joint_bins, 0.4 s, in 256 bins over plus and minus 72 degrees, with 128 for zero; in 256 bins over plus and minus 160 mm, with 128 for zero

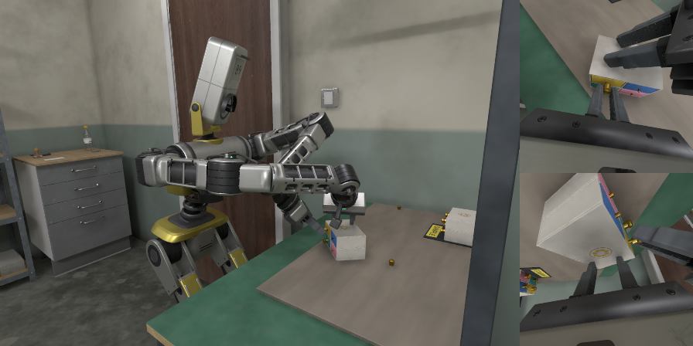R joints 92 2 -99 56 136 -67 108, 478 127 95, -27 60 -75, -91 -41 0, 36. L joints 109 5 -119 112 73 -95 147, 424 86 65, 52 48 -71, 67 -74 -1, 13. Torso joints 298. Base. Camera 844 -687 434, -63 75 -21, 77 64 -3

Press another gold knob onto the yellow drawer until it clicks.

128 128 128 128 128 128 128 84 127 128 127 128 127 128 129 0 128 128 128 128
